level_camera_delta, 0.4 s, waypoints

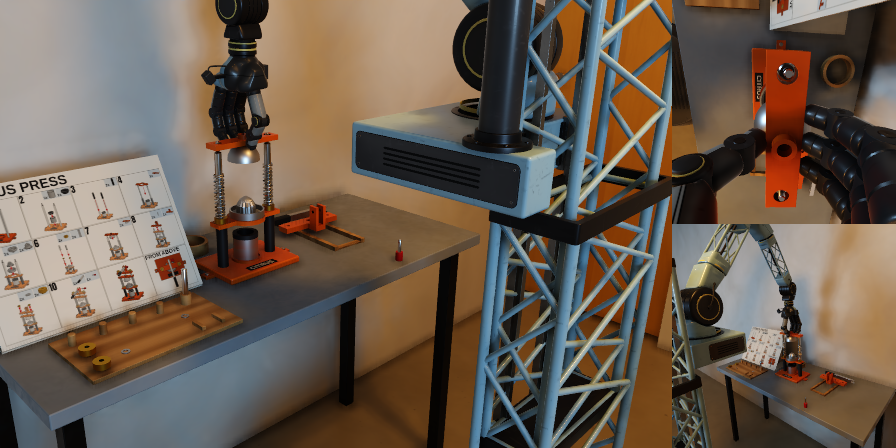R -200 325 1464, -3 100 3, -70 -4 71, 31, tips 0 -28 176, 30 26 178, 0 26 178, -30 26 178. Base. Camera 629, 0 34 94, 100 -1 0

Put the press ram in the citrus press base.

R499510500500500501485t500514496i500492498m500493498r500492498
